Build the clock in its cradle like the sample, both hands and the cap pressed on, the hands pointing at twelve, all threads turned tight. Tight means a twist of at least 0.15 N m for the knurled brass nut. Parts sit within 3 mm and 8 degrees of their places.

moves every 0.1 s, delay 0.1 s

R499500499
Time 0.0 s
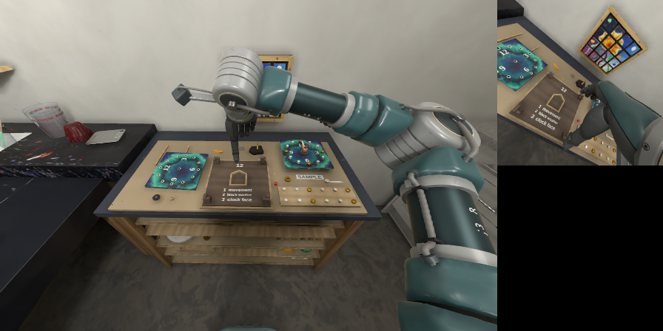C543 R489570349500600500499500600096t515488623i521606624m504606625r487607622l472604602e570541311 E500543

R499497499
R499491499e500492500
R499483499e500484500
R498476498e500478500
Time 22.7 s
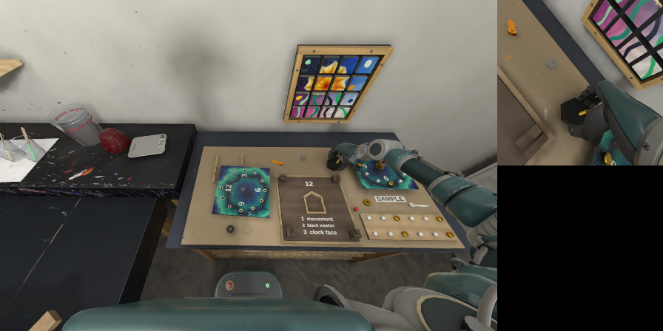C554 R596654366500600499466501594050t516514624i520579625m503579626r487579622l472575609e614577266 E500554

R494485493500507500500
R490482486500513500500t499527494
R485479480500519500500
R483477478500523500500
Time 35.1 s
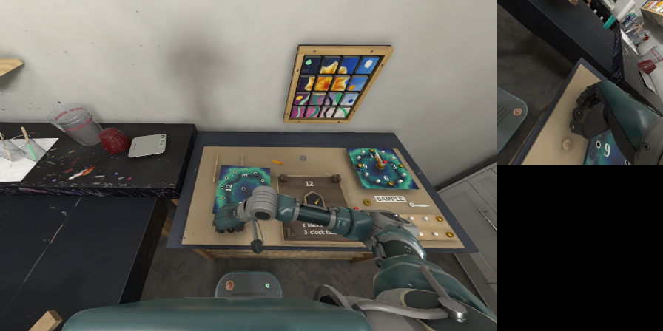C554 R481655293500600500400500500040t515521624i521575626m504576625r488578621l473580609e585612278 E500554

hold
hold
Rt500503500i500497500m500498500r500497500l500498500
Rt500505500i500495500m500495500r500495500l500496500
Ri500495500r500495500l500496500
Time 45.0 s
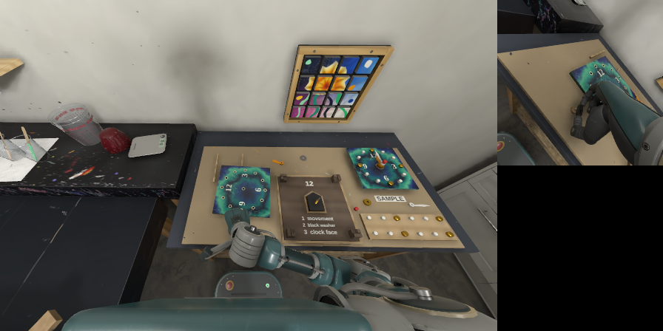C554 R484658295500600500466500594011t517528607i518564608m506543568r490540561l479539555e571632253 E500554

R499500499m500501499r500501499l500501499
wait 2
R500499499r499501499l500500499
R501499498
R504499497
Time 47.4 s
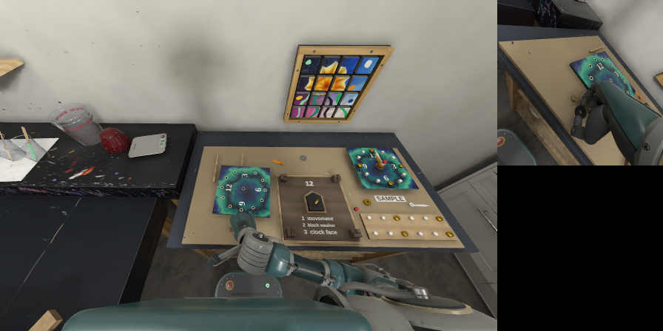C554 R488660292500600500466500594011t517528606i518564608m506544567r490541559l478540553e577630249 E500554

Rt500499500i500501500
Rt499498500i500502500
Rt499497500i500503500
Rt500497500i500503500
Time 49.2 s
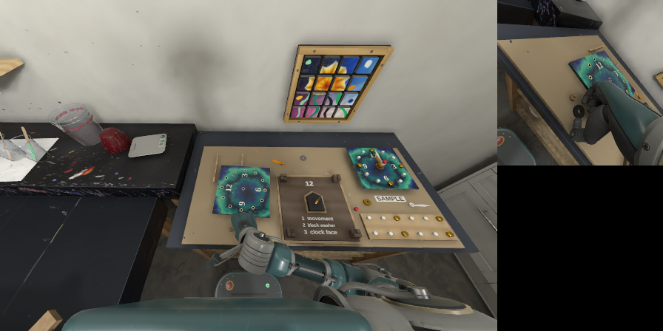C554 R489660292500600500466500594019t517523606i517570608m506544573r490541564l478539558e577630249 E500554

R500501498
Rt500503500i500495500
R500500498t500502500i500495500
Ri500498500
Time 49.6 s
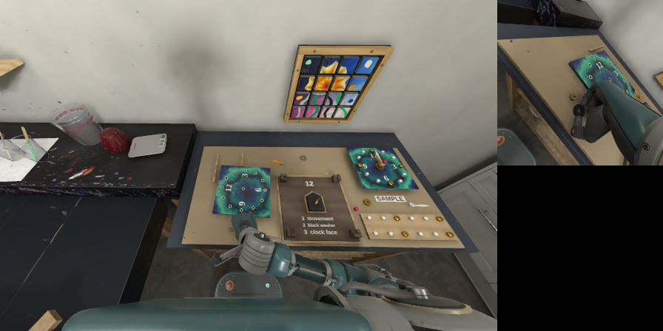C554 R490660292500600500466500594012t517528607i517565608m506544574r490540566l479539560e578629248 E500554

R499501499t500500499i500499499m500500499l500500499
Rt500502498i500497498m500500497r500500497l500500498
Rl500500497
Rt501503499i501496499m500500497r500500497
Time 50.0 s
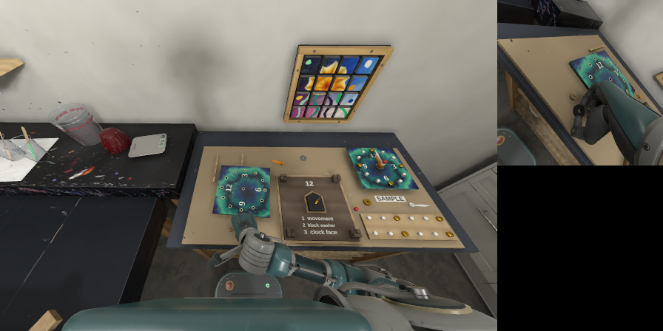C554 R490660292500600500466500594011t517528606i518565607m506544572r490540564l479539558e577630248 E500554

Rt500504499i501495499m500500497r500500497l501501497
Rm500500497r500500497
Rm500500497r500500497l501501498
Rm500500497r500501497l500500498
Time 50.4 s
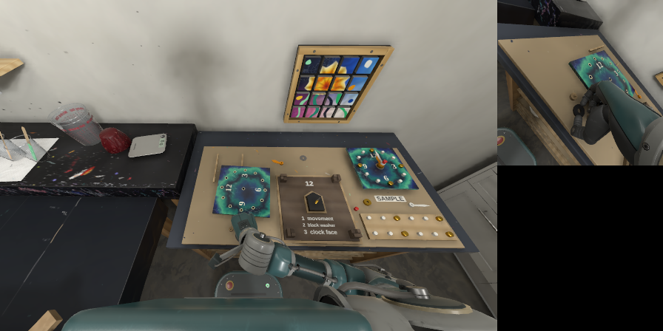C554 R489660292500600500466500594011t517528606i518565608m506544569r490540561l479540555e577630248 E500554

hold
Ri501494498m500500497r500501498l500500498
R499499499
R499497499
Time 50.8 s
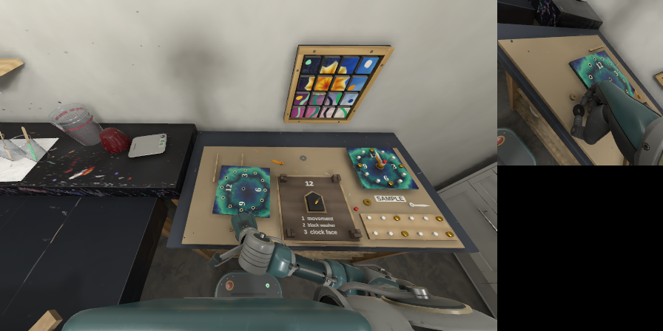C554 R489660292500600500466500594011t517528606i518565608m507544565r490541558l479540552e577630248 E500554

R499494500m500501498r500501499l500501499
R499491500
R500490500
R500490501r499501499l500501499
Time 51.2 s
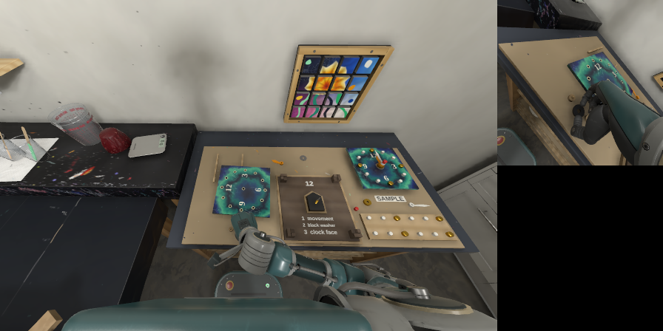C554 R489657291500600500466500594011t517528607i518564608m507545563r490542557l478541551e577630249 E500554

R504489507500502500500
R510488515500505499500
R520488525500508499500
R529488532500511500500
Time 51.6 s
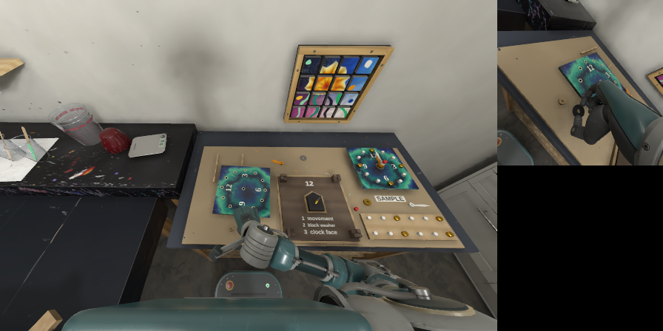C554 R494652297501600500472500596011t517528607i518564608m507545563r489543556l478542551e578629252 E500554

R540488538501516500500e521486508
R548488540501519500500e523484507
R555487538501521500500e526482503
R560486533500522500500e527481498
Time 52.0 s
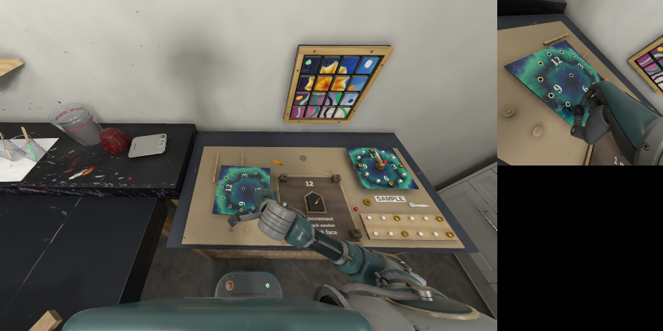C554 R510648312500600500493500600011t517528607i518564608m507545563r489543556l478542551e584624254 E500554

R564486524500523499500e530478492
R566486515500523499500
R565486505501522499500
R561487498501520499500
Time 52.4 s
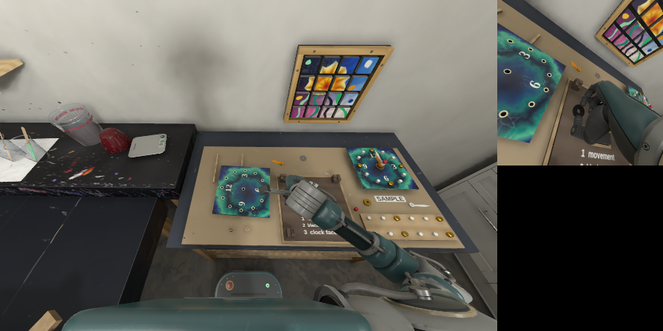C554 R537643321500600500526500597011t517528607i518564608m507545563r489543556l478542551e595616251 E500554

R552489493501517499500
R541492490500514500500
R529495490500510500500
R518497491500506499500e514481488
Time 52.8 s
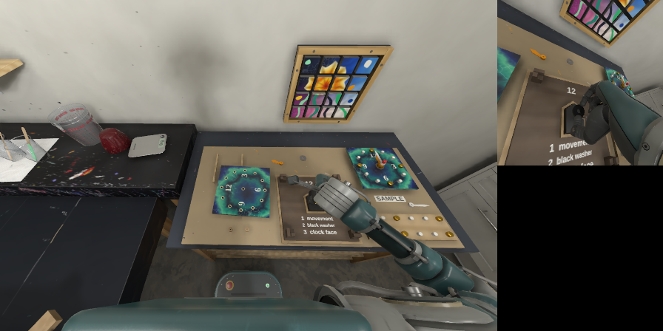C554 R557639318500600500547500588011t517528607i518564608m507545563r489543556l478542551e606605242 E500554

R508499495500503499500
R502500498
hold
hold
R499499499
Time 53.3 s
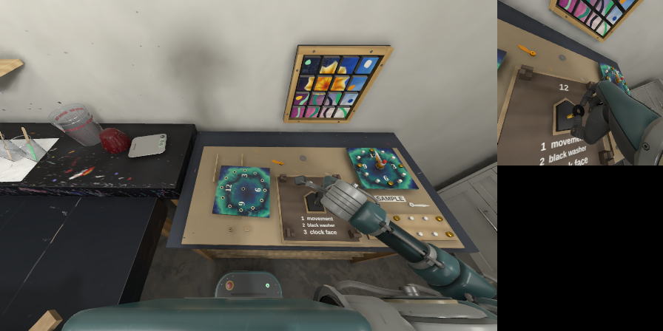C554 R561639317500600500551499586011t517528607i518564608m507545563r489543556l478542551e610601239 E500554

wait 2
R500500499499500501500
R503501498498500503500
R505502498498500505500
R503502498499500504500
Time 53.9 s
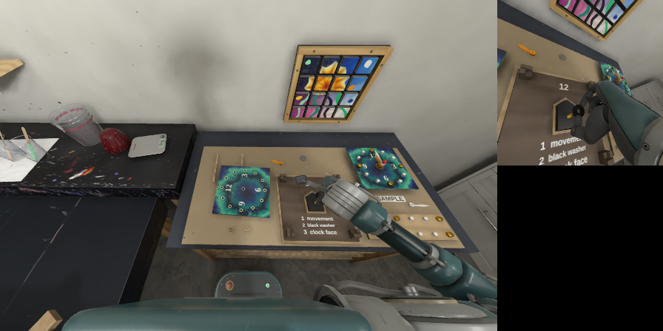C554 R562639316498600499551502586011t517528607i518564608m507545563r489543556l478542551e611598238 E500554

R500503499
R498504499
R498505499
R499506499
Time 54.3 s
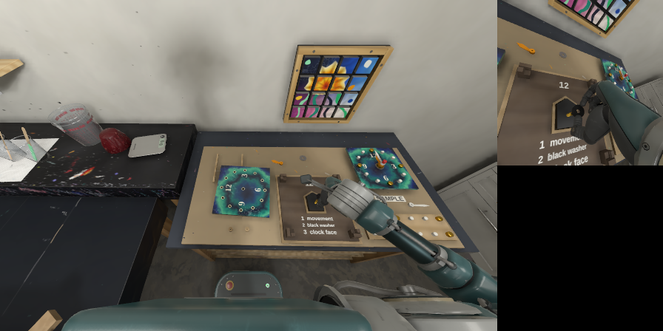C554 R562641316495600498551504586011t517528607i518564608m507545563r489543556l478542551e612598237 E500554

R499506499
R499505499
R499505500
R499505500
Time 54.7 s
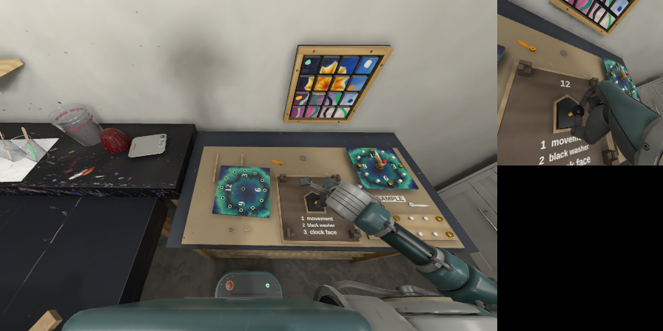C554 R562643316495600498551504586011t517528607i518564608m507545563r489543556l478542551e611598236 E500554

R498506499
R498506499
R499505499
R500504499
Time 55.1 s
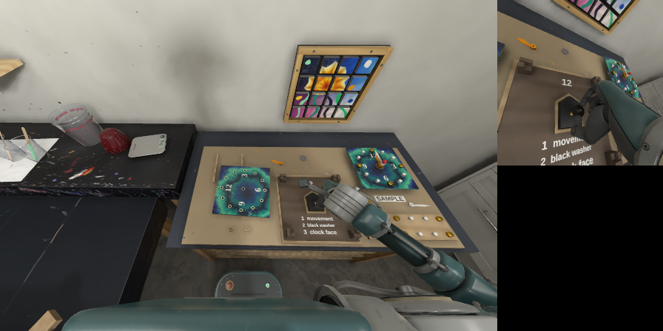C554 R562645316495600498550504586011t517528607i518564608m507545563r489543556l478542551e610599236 E500554

R499504499
R499503499
R498502500
R499503500
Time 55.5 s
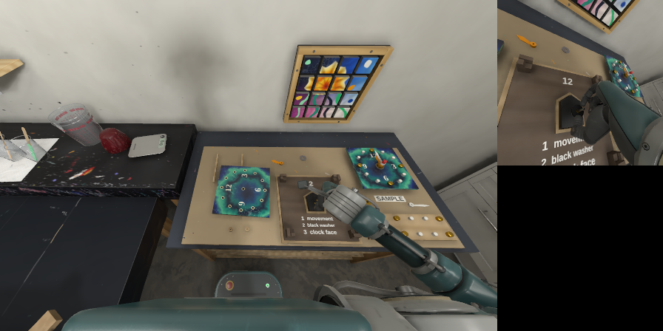C554 R562647316495600498551504586011t517528607i518564608m507545563r489543556l478542551e610600235 E500554

R499504499
R499505499
R499505499
R499505500
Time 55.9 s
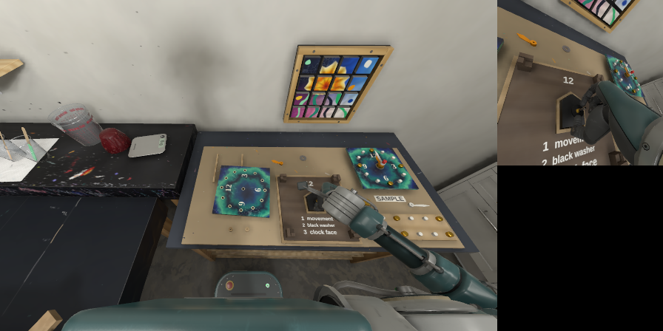C554 R562649316495600498550504586011t517528607i518564608m507545563r489543556l478542551e610601235 E500554

R499505499
R499505499
R499505499
R498504499
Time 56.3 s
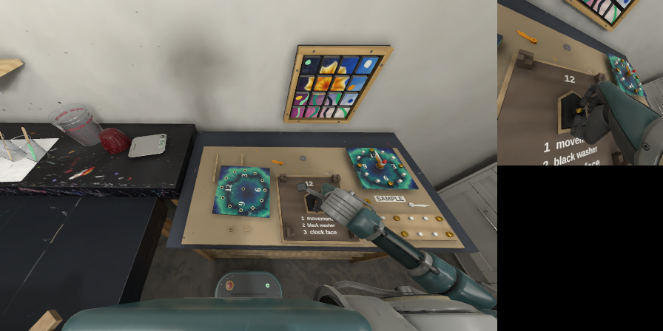C554 R562652316495600498550504586011t517528607i518564608m507545563r489543556l478542551e609602234 E500554

R498504499
hold
hold
hold
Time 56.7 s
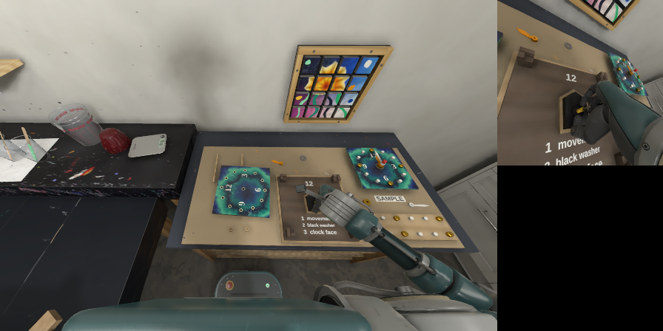C554 R562653316495600498550504586011t517528607i518564608m507545563r489543556l478542551e609602234 E500554

Rt501502499i500497499
Rt500501500i500499500
Rt500499500i500501500
Rt499498500i500502500
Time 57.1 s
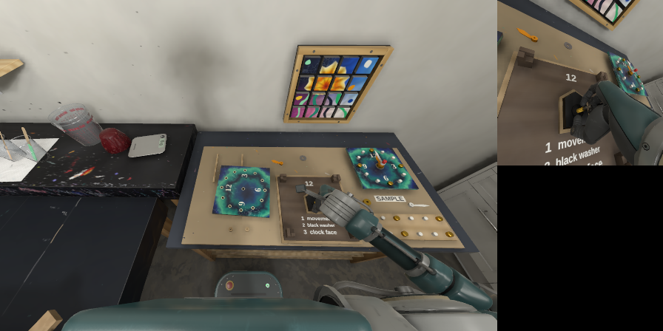C554 R562653316495600498550504586011t518528607i518564608m507545563r489543556l478542551e609602234 E500554

Rt499497500i500503500
Rt499495500i499506500m500499503r500499502l501499502
Rt499492500i499509500m500499506r500499504l500499503
Rm500500506r501497505l501498506
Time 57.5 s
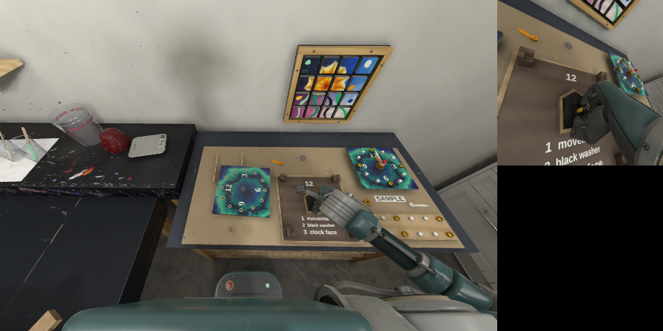C554 R562653316495600498550504586017t517524607i518568608m507545563r489542557l478542551e609602234 E500554

Rm500500506r500499506l500499504
Ri499502500m500500505l500500503
Rm500499504r500501503l500500502
Rr500500502
